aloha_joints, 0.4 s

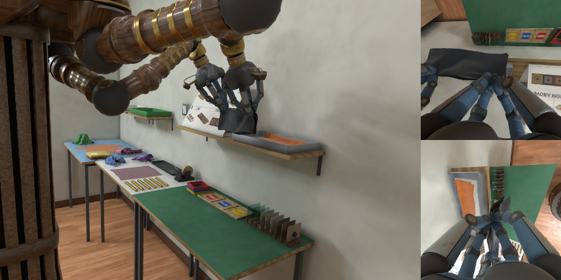R joints 82 98 -78 138 79 -74 -69, 587 -346 565, 51 4 -86, -55 79 -29, 1, tips 0 -8 179, 17 3 179, 3 13 180, -11 0 179. L joints -89 71 62 115 -61 -99 -64, 607 -177 566, 47 -21 -86, -48 75 -45, 0, tips 0 8 181, 11 1 184, -6 -9 183, -17 0 173. Torso joints 461. Base. Camera -210 -1042 627, 65 74 -17, 76 -65 5
[-1.545, 1.232, 1.074, 2.004, -1.066, -1.722, -1.122, 0.00, 0.000, 0.008, 0.181, 0.011, 0.001, 0.184, -0.006, -0.009, 0.183, -0.017, 0.000, 0.173, 1.431, 1.702, -1.367, 2.404, 1.375, -1.293, -1.204, 0.01, 0.000, -0.008, 0.179, 0.017, 0.003, 0.179, 0.003, 0.013, 0.180, -0.011, 0.000, 0.179, 0.461, 0.000, 0.000, 0.000]

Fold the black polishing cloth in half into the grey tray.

[-1.440, 1.279, 1.056, 1.827, -1.037, -1.670, -1.073, 0.00, 0.000, -0.022, 0.161, -0.036, 0.000, 0.152, 0.000, 0.037, 0.151, 0.003, 0.000, 0.160, 1.385, 1.701, -1.376, 2.241, 1.392, -1.268, -1.323, 0.00, 0.000, 0.017, 0.162, -0.018, 0.000, 0.154, 0.000, -0.025, 0.152, 0.024, 0.000, 0.152, 0.461, 0.000, 0.000, 0.000]
